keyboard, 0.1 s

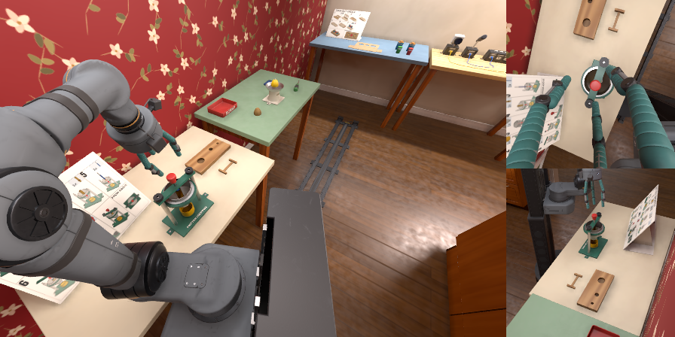R -284 428 425, -6 94 35, 89 -11 45, 80. Base. Camera 757, 0 74 67, 100 0 0

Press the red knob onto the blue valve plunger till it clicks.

esc
